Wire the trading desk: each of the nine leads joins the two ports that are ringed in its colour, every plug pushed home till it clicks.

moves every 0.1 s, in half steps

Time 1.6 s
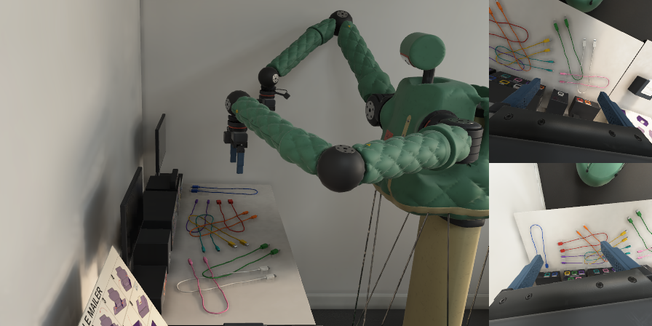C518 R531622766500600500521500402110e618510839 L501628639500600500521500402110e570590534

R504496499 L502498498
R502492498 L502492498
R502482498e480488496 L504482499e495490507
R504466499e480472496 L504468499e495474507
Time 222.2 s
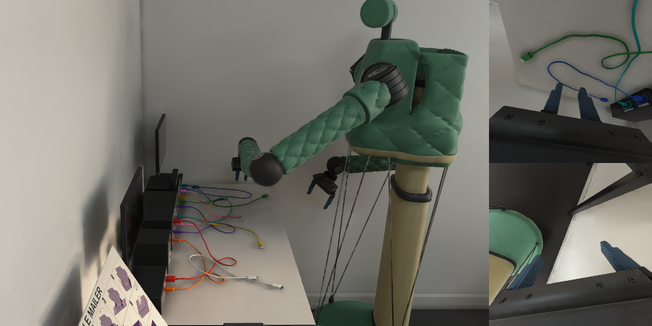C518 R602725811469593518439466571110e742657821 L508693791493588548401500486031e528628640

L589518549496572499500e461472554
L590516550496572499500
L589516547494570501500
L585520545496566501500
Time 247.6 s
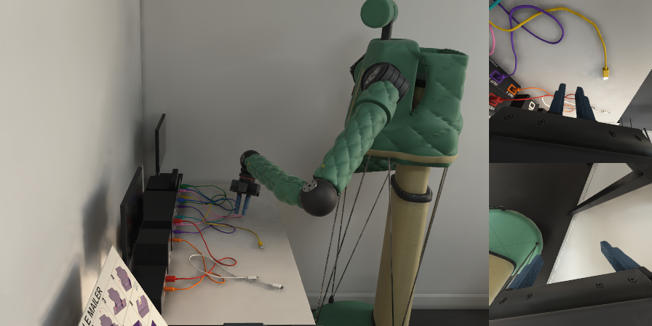C518 R602725811469593518439466571110e742657821 L509695689487590458596501470020e569636598

L595524448498436500500e566518472
L587534452498442500500
L563544466500458500500
L530548484500480500500
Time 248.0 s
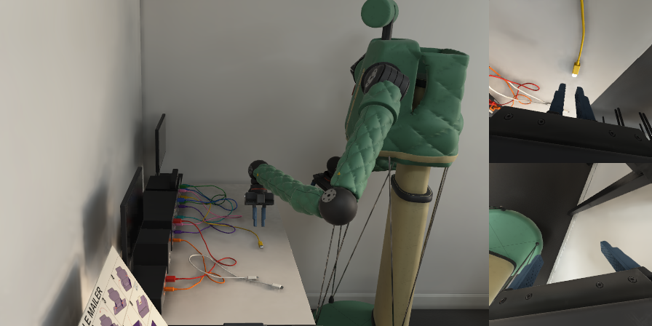C518 R602725811469593519439466571110e742657821 L526702678504590456599501512020e583640593

L513540496
L502520502
L502502502500500500500
hold
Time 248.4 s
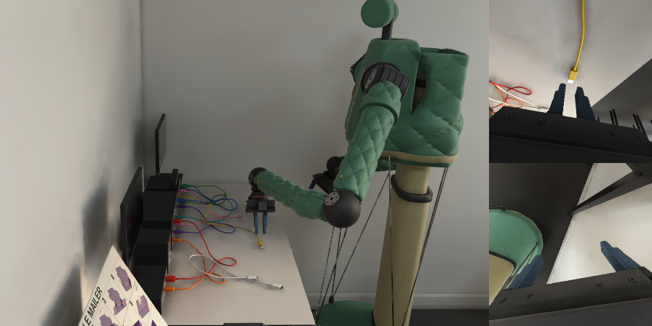C518 R602725811469593519439466571110e742657821 L528708678506590456599500515020e585642593

hold
L502520500500500500511
L502542500e501510508
L502552502e501512508
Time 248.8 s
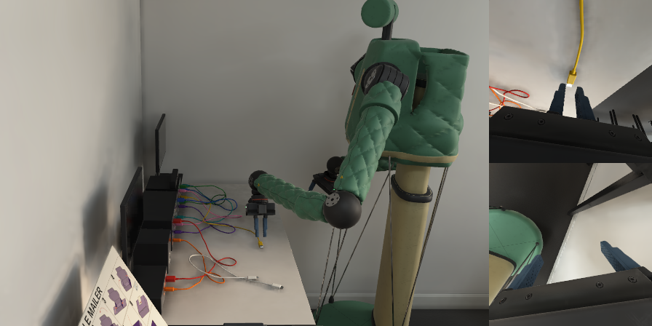C518 R602725811469593519439466571110e742657821 L528713677506590456599500515020e585643594

L500542502
L502524502
hold
L502498500
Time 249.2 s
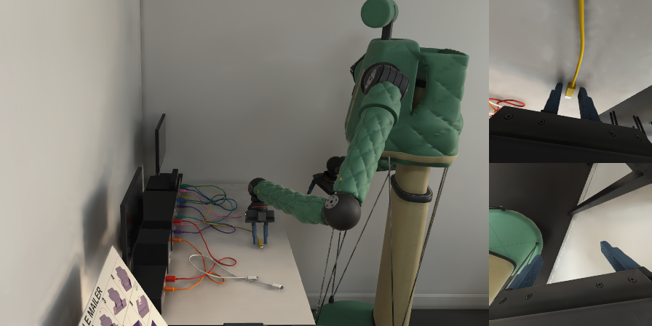C518 R602725811469593519439466571110e742657821 L528719677506590456599500515031e586645595

hold
hold
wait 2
L502496502500500500469
hold
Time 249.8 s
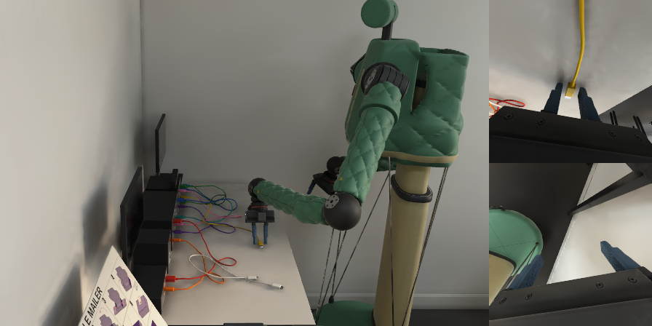C518 R602725811469593519439466571110e742657821 L528719677506590456599500515027e586645595

hold
hold
L502492502
L502470502
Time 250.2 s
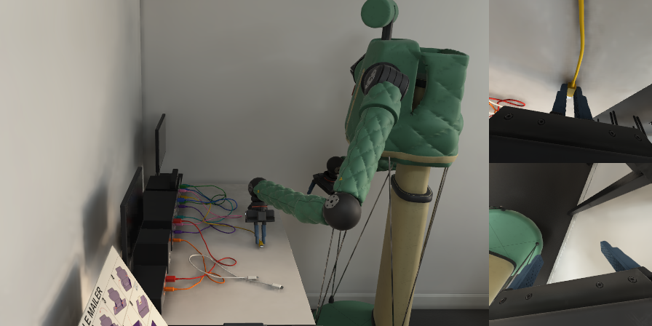C518 R602725811469593519439466571110e742657821 L528718677506590456599500515014e586645595

L498442502500502500500
L485420508500510500500
L468408516500522500500e460470497
L442412527500538500500e443466505
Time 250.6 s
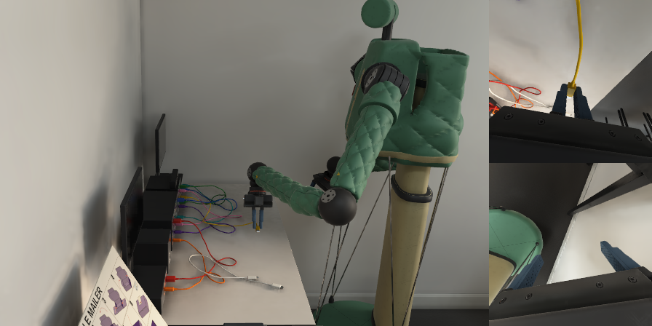C518 R602725811469593519439465571110e742657821 L523701680501590456600500502014e581640594

L421420536498550500500e434468516
L410426541498558500500e431468520
L406430543500560500500e434462516
L406438545500562500500e439462517
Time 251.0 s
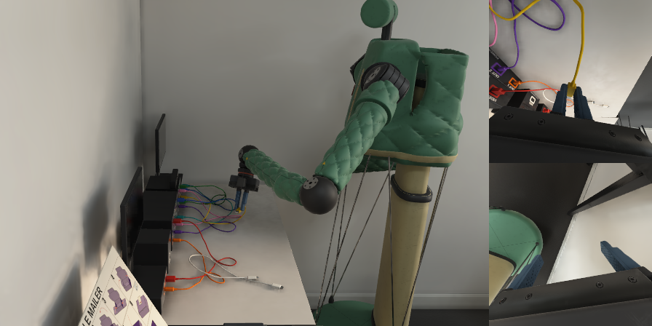C518 R602725811469593519439466571110e742657821 L502686688483590459592500460014e567633597

L399442548502566500500e441460517
L399456546502566500500e448462516
L398464546500566500500e452464514
L399476546500566502500e458468517
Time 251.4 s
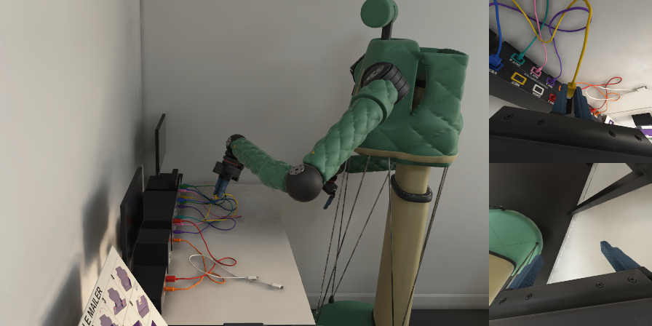C518 R602725811469593519439466571110e742656821 L480678698466590472562499421014e555624601

L397484550502566500500e460472517
L401496548502566500500e466478518
L406502545500562502500e467482520
L423506535500552502500e473486519
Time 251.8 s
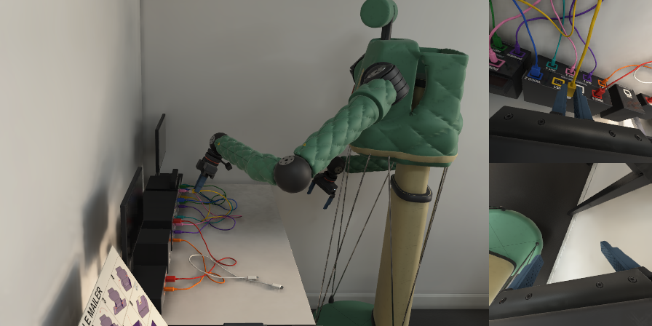C518 R602725811469593519439466571110e742656821 L458678708457590490519499402014e547619605

L446504525502536500500e480492516
L474502515502520500500
hold
hold
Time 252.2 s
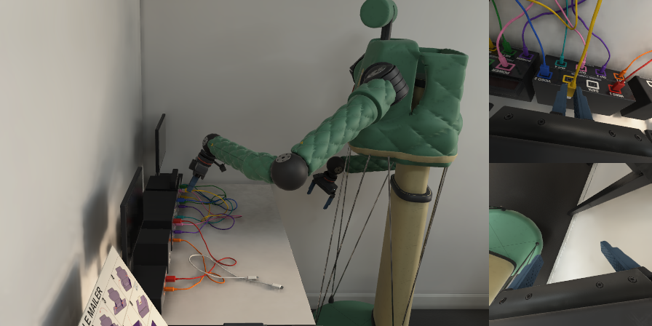C518 R602725811469593519439466571110e742656821 L453678710456590497506500400014e544618607

hold
hold
hold
L502500502
hold
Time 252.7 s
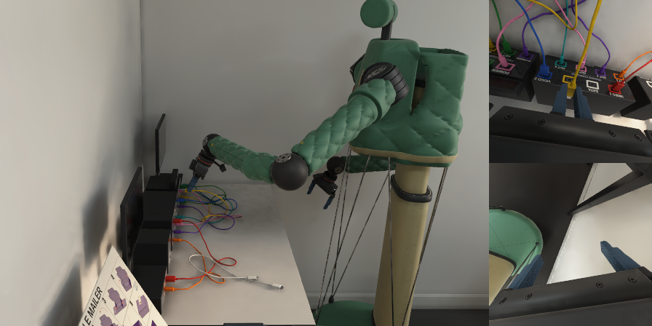C518 R602725811469593519439466571110e742656821 L453678710456590497507500400014e544618607

hold
hold
L500524502
L496552501
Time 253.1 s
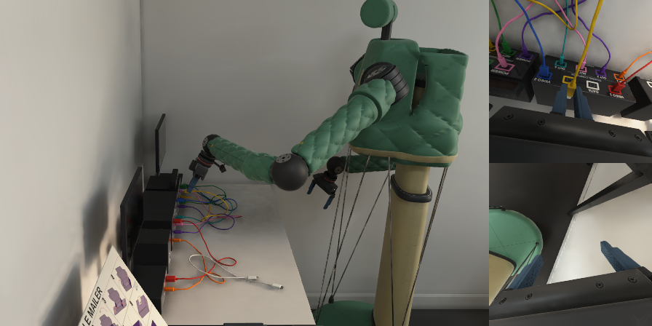C518 R602725811469593519439466571110e742656821 L453681710456590497507500400014e544619607

L492570501500500498500
L488570500e500524518
L482550500
L476524499
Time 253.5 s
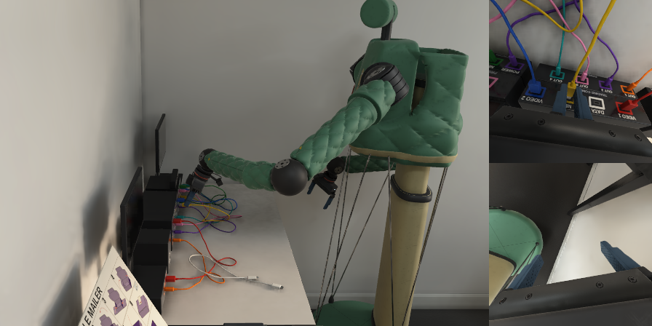C518 R602725811469593519439466571110e742657821 L450695710457590497507500400014e545624611

L480504499
L484498500
L482496500
L478498499
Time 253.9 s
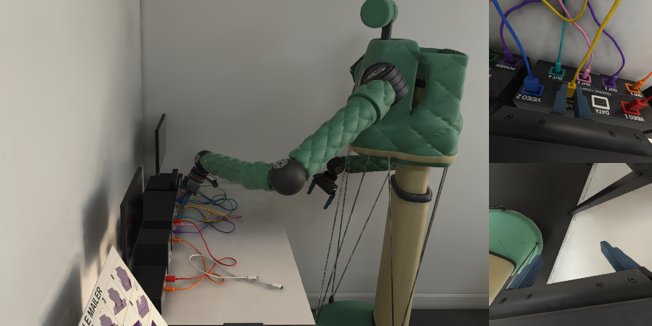C518 R602725811469593519439466571110e742656821 L445696709457590497507500400014e543624613

L478498499
L478498499
L482498500
hold
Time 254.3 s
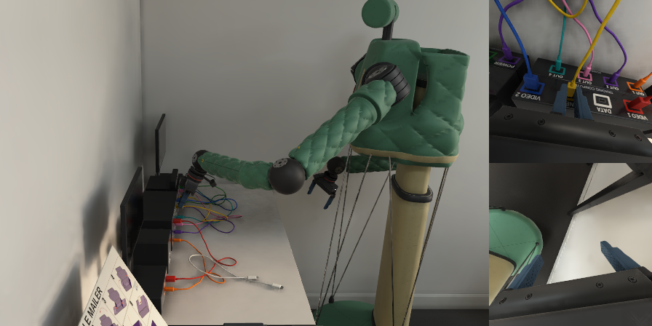C518 R602725811469593519439465571110e742657821 L444696709458591497507500400014e542624614

L492498499
L500498500
L502498500
hold
